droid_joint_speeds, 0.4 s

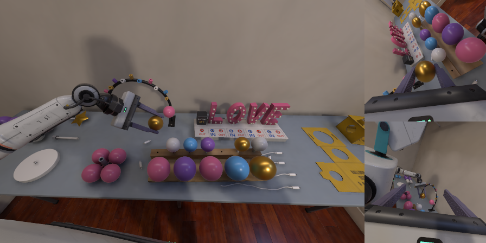R joints 7 41 64 142 -43 85 -20, 241 -209 510, 40 92 -7, 90 -37 25, 128. L joints 43 62 -42 112 -88 61 -74, 493 174 219, 32 -63 -71, -84 15 -52, 61. Torso joints 387. Base. Head 9 45. Camera 150 13 599, 70 11 -71, 16 -99 0

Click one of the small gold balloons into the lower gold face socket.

[0.00, 0.00, 0.00, 0.00, 0.00, 0.00, 0.00, 0.00, 0.24, -0.15, -0.04, -0.09, -0.17, 0.17, -0.50, 0.57, 0.000, 0.000, 0.000, 0.000, 0.00, 0.00]
